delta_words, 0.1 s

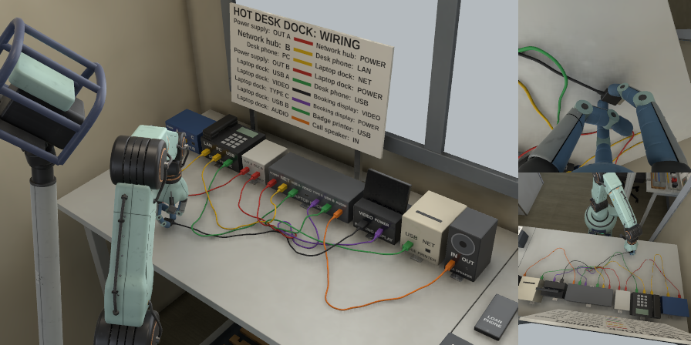R -317 1150 1412, -12 99 4, -92 -12 37, 25, tips 0 28 102, 15 6 148, -16 6 148. Base. Camera 1179, -4 58 81, 100 7 0

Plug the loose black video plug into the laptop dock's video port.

R left 1 up 1 near 18 ccw 4 close 15t500500500i475498488m524497489 B500500500
